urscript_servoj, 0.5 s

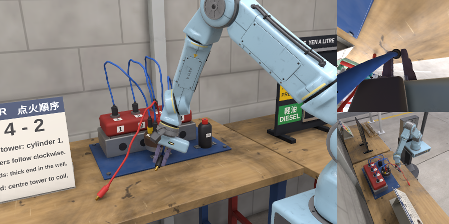R joints 60 43 -7 110 50 35 -6, 340 -443 75, 40 0 -92, -78 52 -34, 16. Torso joints 540. Base. Camera 615 355 489, -36 -89 -29, -92 38 -4
servoj([1.0530, 0.7568, -0.1199, 1.9132, 0.8797, 0.6143, -0.0995])
rq_move(197)
set_torso([0.540])
set_base([0.000, 0.000, 0.0000])

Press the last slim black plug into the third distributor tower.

servoj([1.1808, 0.5763, 0.0584, 2.0997, 1.2331, 0.0134, -0.4092])
rq_move(253)
